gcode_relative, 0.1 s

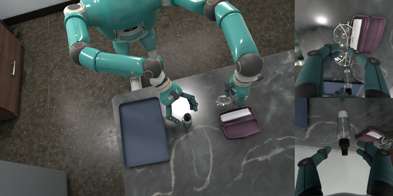R 721 146 125, 57 37 -74, -54 84 1, 65, tips 0 -42 145, 12 40 146, -12 40 146. L 692 349 105, 0 1 -100, 100 2 0, 20, tips 0 18 145, 12 -19 146, -12 -18 146. Camera 980 51 893, -43 -4 -90, 21 97 -15

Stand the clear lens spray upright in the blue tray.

T1 G91 G1 X0.4 Y0.7 Z-12.9 A0.0 B0.0 C0.0 S55.5
T2 G91 G1 X0.0 Y0.0 Z0.0 A0.0 B0.0 C0.0 S4.8
